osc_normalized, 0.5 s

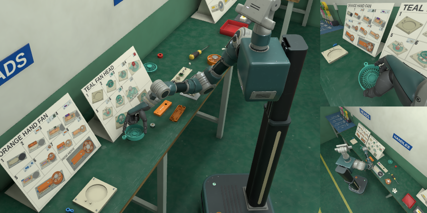R 575 66 88, 8 58 -81, 99 -15 -1, 58, tips 15 -2 124, 15 95 127, 6 45 63, -10 42 56, -22 42 51. Base. Camera 485 1332 1337, -2 -75 -66, -100 2 0

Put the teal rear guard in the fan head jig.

[0.337, 0.630, 0.003, -0.009, -0.005, 0.461, 0.12, 0.000, 0.000, 0.000, 0.000, 0.000, 0.000, 0.000, 0.000, 0.000, 0.000, 0.000, 0.000, 0.000, 0.000, 0.000, 0.000, 0.000, 0.000]
